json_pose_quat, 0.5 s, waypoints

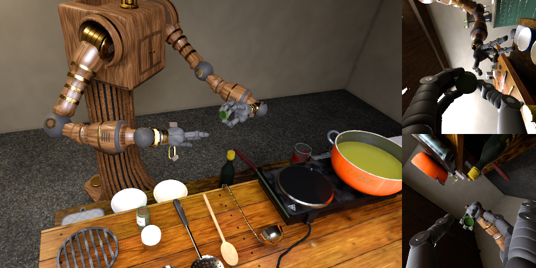R 528 -234 154, 70 69 -18, -59 42 -69, 55, tips 0 -37 145, 23 98 133, 0 36 147, -23 102 130. L 581 -98 197, -46 -88 16, 7 -22 -97, 34, tips 0 22 144, 23 -17 146, 0 -30 146, -23 -16 145. Camera 855 -1103 844, -28 76 -59, 91 40 8
{"right": {"position": [0.528, -0.234, 0.154], "rotation": [0.642, -0.539, 0.545, 0.001], "gripper": 0.055, "thumb": [0.000, -0.037, 0.145], "index": [0.023, 0.098, 0.133], "middle": [0.000, 0.036, 0.147], "ring": [-0.023, 0.102, 0.130]}, "left": {"position": [0.581, -0.098, 0.197], "rotation": [0.119, -0.205, -0.614, 0.753], "gripper": 0.034, "thumb": [0.000, 0.022, 0.144], "index": [0.023, -0.017, 0.146], "middle": [0.000, -0.030, 0.146], "ring": [-0.023, -0.016, 0.145]}}

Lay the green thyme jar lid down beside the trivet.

{"right": {"position": [0.552, -0.157, 0.205], "rotation": [0.587, -0.455, 0.612, 0.271], "index": [0.023, 0.103, 0.130], "ring": [-0.023, 0.103, 0.129]}, "left": {"position": [0.583, -0.099, 0.196], "rotation": [0.120, -0.205, -0.614, 0.753], "gripper": 0.020, "thumb": [0.000, -0.005, 0.132], "index": [0.023, -0.007, 0.142], "middle": [0.000, -0.007, 0.138], "ring": [-0.023, -0.006, 0.142]}}
